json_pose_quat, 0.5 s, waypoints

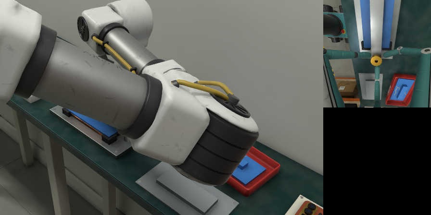R 452 -100 34, -1 0 -100, 89 -46 -1, 38, tips 0 -25 167, 22 13 167, -22 13 167. Base. Camera -36 -615 623, 62 53 -58, 68 -73 6
{"arm": {"position": [0.452, -0.100, 0.034], "rotation": [0.004, -0.855, -0.519, 0.002], "gripper": 0.038, "thumb": [0.000, -0.025, 0.167], "index": [0.022, 0.013, 0.167], "middle": [-0.022, 0.013, 0.167]}, "base": [0.000, 0.000, 0.000]}

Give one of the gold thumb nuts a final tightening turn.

{"arm": {"position": [0.443, -0.092, 0.103], "rotation": [-0.001, -0.790, -0.614, -0.001], "gripper": 0.046, "thumb": [0.000, -0.029, 0.167], "index": [0.025, 0.015, 0.167], "middle": [-0.025, 0.015, 0.167]}}
